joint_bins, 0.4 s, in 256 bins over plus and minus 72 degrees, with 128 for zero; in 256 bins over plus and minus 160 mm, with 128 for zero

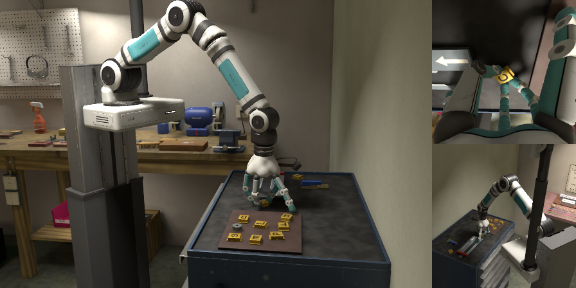R joints -7 53 90 2 38 121, 627 73 19, -4 1 -100, -43 -90 0, 23, tips 0 -19 145, 107 -35 134, 10 16 145, -10 17 145, -108 -35 133. Torso joints 888. Camera 1315 -916 475, -64 73 -22, 75 66 -3

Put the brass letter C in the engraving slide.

127 120 131 126 132 107 12 128 130 126 122 130 132 128 126 127 128 127 127 134 130 132 128
